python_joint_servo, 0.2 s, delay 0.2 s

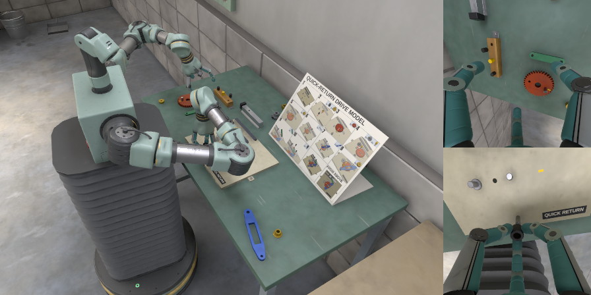R joints 76 23 -76 128 -144 131 -3, 356 -61 70, 0 0 -100, -54 -84 0, 18, tips 0 -17 146, 15 8 146, -14 8 146. L joints 90 61 -81 130 -141 114 -110, 451 290 135, 33 6 -94, -71 -64 -29, 122, tips 0 69 146, 60 -34 147, -60 -34 147. Torso joints 369. Base. Camera 55 -1043 1057, 25 67 -70, 93 -36 -1
right.servo_j([1.328, 0.402, -1.331, 2.227, -2.507, 2.290, -0.052])
right.gripper.move(0.018)
right.move_thumb(0.000, -0.017, 0.146)
right.move_index(0.015, 0.008, 0.146)
right.move_middle(-0.014, 0.008, 0.146)
left.servo_j([1.570, 1.066, -1.413, 2.266, -2.460, 1.984, -1.912])
left.gripper.move(0.122)
left.move_thumb(0.000, 0.069, 0.146)
left.move_index(0.060, -0.034, 0.147)
left.move_middle(-0.060, -0.034, 0.147)
torso.move(0.369)
base.move(0.000, 0.000, 0.000)

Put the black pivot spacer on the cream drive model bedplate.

right.servo_j([1.292, 0.416, -1.362, 2.220, -2.540, 2.253, -0.054])
right.gripper.move(0.003)
right.move_thumb(0.000, -0.009, 0.142)
right.move_index(0.005, 0.001, 0.140)
right.move_middle(-0.004, 0.002, 0.141)
left.gripper.move(0.123)
left.move_thumb(0.000, 0.070, 0.146)
